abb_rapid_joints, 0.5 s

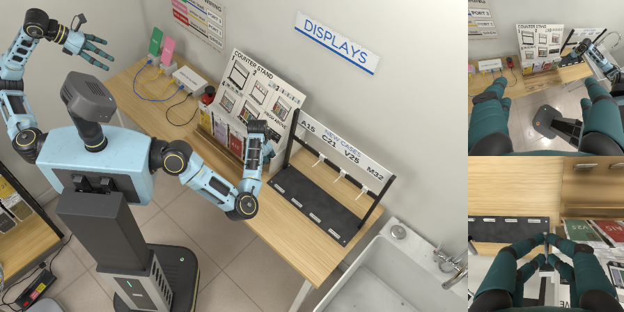R joints -34 48 40 118 48 -98 -54, 311 -526 248, 8 -18 -98, 64 76 -8, 1, tips 19 -9 131, 19 8 131, -19 9 131, -19 -7 131. L joints 95 41 -39 109 -69 90 -65, 383 53 687, 22 -71 -67, -85 -48 23, 112, tips 19 66 131, 19 -66 131, -19 -66 131, -19 66 131. Torso joints 923. Base. Camera -601 -472 1587, 56 4 -83, 9 -100 1
T_ROB_R: MoveAbsJ [-33.7,47.7,40.0,117.9,48.2,-98.3,-54.4], vmax, fine, tool0;
T_ROB_R: g_MoveTo 0.8;
T_ROB_R: Set_thumb [19.0,-9.1,130.7];
T_ROB_R: Set_index [18.6,7.9,131.0];
T_ROB_R: Set_middle [-18.6,8.8,130.7];
T_ROB_R: Set_ring [-18.6,-7.5,131.0];
T_ROB_L: MoveAbsJ [94.9,40.6,-39.2,109.4,-68.8,90.4,-64.8], vmax, fine, tool0;
T_ROB_L: g_MoveTo 111.7;
T_ROB_L: Set_thumb [18.6,66.1,131.0];
T_ROB_L: Set_index [18.6,-66.1,131.0];
T_ROB_L: Set_middle [-18.6,-66.1,131.0];
T_ROB_L: Set_ring [-18.6,66.1,131.0];
Set_torso [922.9];
Set_base [0.0,0.0,0.0];

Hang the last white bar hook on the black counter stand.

T_ROB_R: MoveAbsJ [-29.7,67.6,41.2,91.4,61.0,-102.7,-65.7], vmax, fine, tool0;
T_ROB_R: g_MoveTo 0.0;
T_ROB_R: Set_thumb [19.0,-5.5,129.2];
T_ROB_R: Set_index [18.6,1.9,128.9];
T_ROB_R: Set_middle [-18.6,3.3,128.4];
T_ROB_R: Set_ring [-18.6,-1.4,129.0];
T_ROB_L: MoveAbsJ [94.9,40.6,-39.2,109.4,-68.7,90.4,-64.8], vmax, fine, tool0;
Set_base [-0.1,-0.1,0.0];
